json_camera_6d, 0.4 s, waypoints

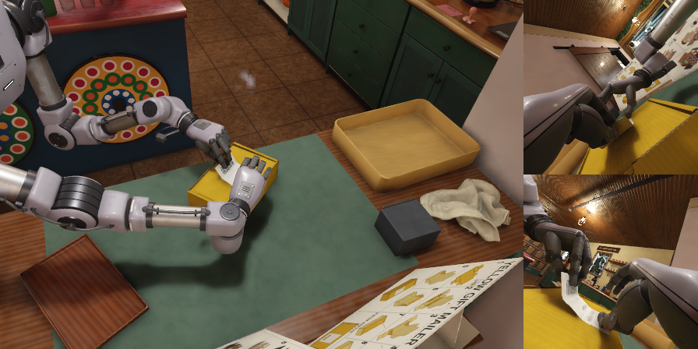R -36 0 1082, 15 -19 97, 29 -93 -22, 43, tips 16 21 124, 23 79 125, 5 79 126, -14 79 121, -35 80 110. L -105 -31 1102, 51 80 32, -63 10 77, 0, tips 15 -40 124, 21 -49 125, 5 -48 125, -12 -43 56, -28 -40 51. Base. Camera 888, 5 -69 -72
{"right": {"position": [-0.036, 0.000, 1.082], "rotation": [-0.945, -0.317, 0.080, 0.292, -0.930, -0.223], "gripper": 0.043, "thumb": [0.016, 0.021, 0.124], "index": [0.023, 0.079, 0.125], "middle": [0.005, 0.079, 0.126], "ring": [-0.014, 0.079, 0.121], "little": [-0.035, 0.080, 0.110]}, "left": {"position": [-0.105, -0.031, 1.102], "rotation": [-0.583, 0.596, -0.552, -0.629, 0.098, 0.771], "gripper": 0.000, "thumb": [0.015, -0.040, 0.124], "index": [0.021, -0.049, 0.125], "middle": [0.005, -0.048, 0.125], "ring": [-0.012, -0.043, 0.056], "little": [-0.028, -0.040, 0.051]}, "base": [0.000, 0.000, 0.000]}

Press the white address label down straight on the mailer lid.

{"right": {"position": [-0.038, 0.002, 1.084], "rotation": [-0.945, -0.318, 0.080, 0.294, -0.930, -0.222], "gripper": 0.055, "thumb": [0.014, 0.009, 0.124], "index": [0.023, 0.079, 0.125], "middle": [0.005, 0.080, 0.126], "ring": [-0.014, 0.079, 0.121], "little": [-0.035, 0.080, 0.110]}, "left": {"position": [-0.106, -0.030, 1.101], "rotation": [-0.584, 0.595, -0.552, -0.630, 0.097, 0.771], "gripper": 0.000, "thumb": [0.016, -0.050, 0.121], "index": [0.021, -0.043, 0.123], "middle": [0.005, -0.044, 0.123], "ring": [-0.012, -0.043, 0.056], "little": [-0.027, -0.040, 0.051]}, "base": [0.000, 0.000, 0.000]}
